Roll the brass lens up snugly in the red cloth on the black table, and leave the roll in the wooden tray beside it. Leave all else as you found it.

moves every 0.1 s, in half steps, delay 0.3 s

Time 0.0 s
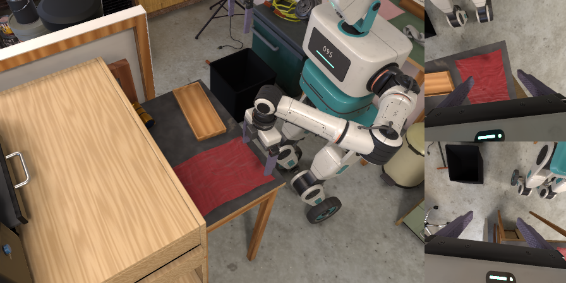C552 R530720574500600500542500409128e586662623 L536729407500600500542500409128e605673380

hold
B505500505
B518500517
B533501532
R494502494 L496504495 B545502544
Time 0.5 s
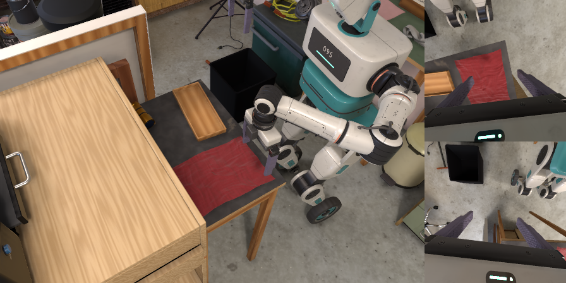C552 R529720573500600500542500409128e585662623 L537729407500600500542500409128e605673379

B550502549
B547502546
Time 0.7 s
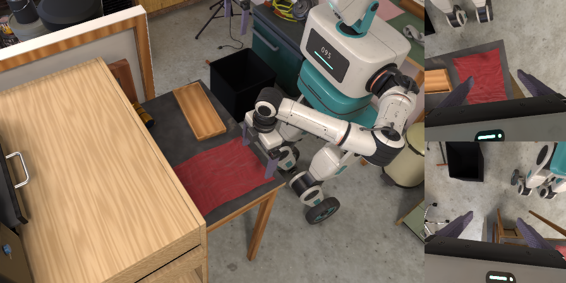C552 R520720566500600500546500411128e574662618 L535728400500600500547500412128e605673375

L502500501 B538501537
B524501524
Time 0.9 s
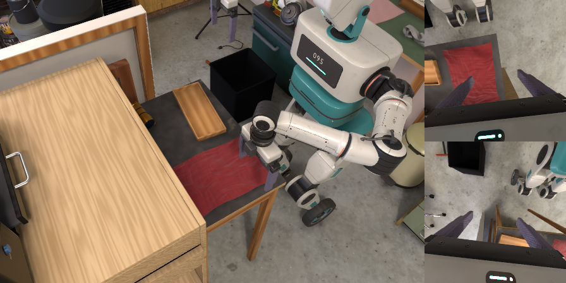C552 R505720551500600500553500415128e554662607 L533729387500600500553500415128e605673368

hold
R504498505 L500496504
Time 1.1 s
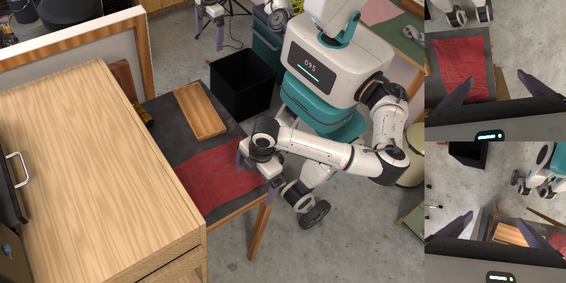C552 R496720541500600500557500418128e546662602 L532729379500600500557500418128e605673365

hold
hold
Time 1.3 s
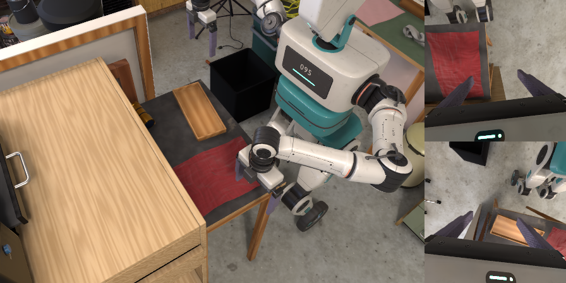C552 R491720535500600500560500420128e536662596 L532729373500600500560500420128e605673361

L499502497
hold
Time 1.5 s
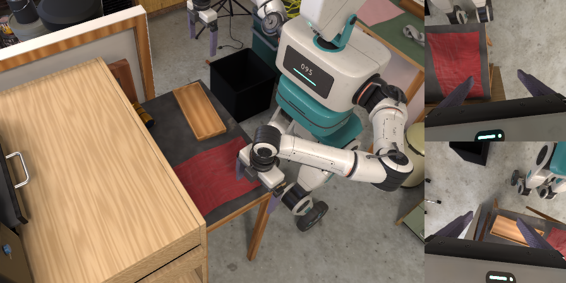C552 R492720537500600500559500420128e537661596 L532728375500600500560500420128e605673361

hold
hold
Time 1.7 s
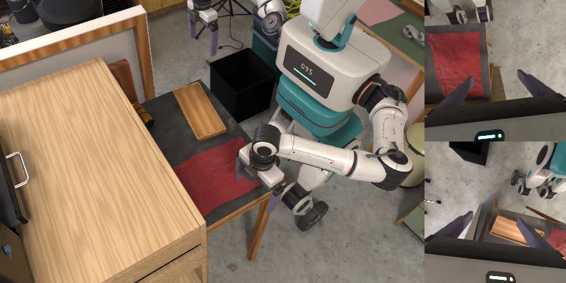C552 R492720536500600500560500420128e537662596 L532729375500600500560500420128e605673361

hold
hold
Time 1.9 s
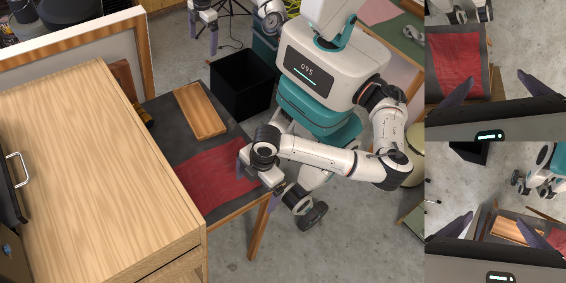C552 R492720536500600500560500420128e537662596 L532729375500600500560500420128e605673361

R497504498498506499500
R491510495494512499500e492518505
R488514493491518499500e489534510
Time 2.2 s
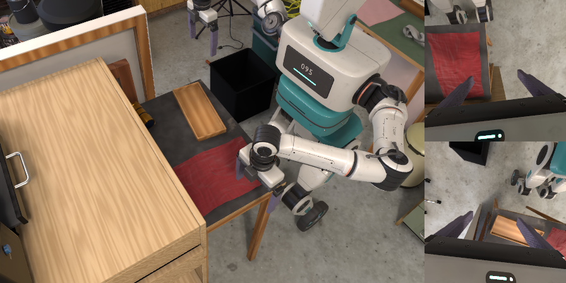C552 R492720536500600500560500420128e537662596 L532729375500600500560500420128e605673361

R484518488489526498500e483540508
R479524480489532495500e475540503
